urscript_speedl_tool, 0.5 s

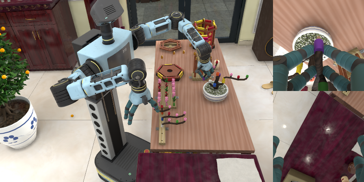R -47 732 727, 0 100 0, 89 0 45, 112, tips 19 -66 131, 19 66 131, -19 66 131, -19 -66 131. L 349 960 1251, 17 97 18, -70 -1 71, 8, tips 19 13 130, 19 -12 131, -19 -8 131, -19 13 130. Base. Camera 1197, -6 64 77, 100 9 0

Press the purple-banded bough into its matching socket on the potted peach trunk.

speedl(in_tool([0.000, 0.000, 0.000, 0.00, 0.00, 0.00]), a=5) # right
rq_move(0) # right
set_thumb([0.000, 0.000, 0.000]) # right
set_index([0.000, 0.000, 0.000]) # right
set_middle([0.000, 0.000, 0.000]) # right
set_ring([0.000, 0.000, 0.000]) # right
speedl(in_tool([-0.229, -0.015, 0.035, -0.10, -0.04, -0.40]), a=5) # left
rq_move(255) # left
set_thumb([0.000, 0.000, 0.000]) # left
set_index([0.000, 0.000, 0.000]) # left
set_middle([0.000, 0.000, 0.000]) # left
set_ring([0.000, 0.000, 0.000]) # left
set_base([0.000, 0.000, 0.000])
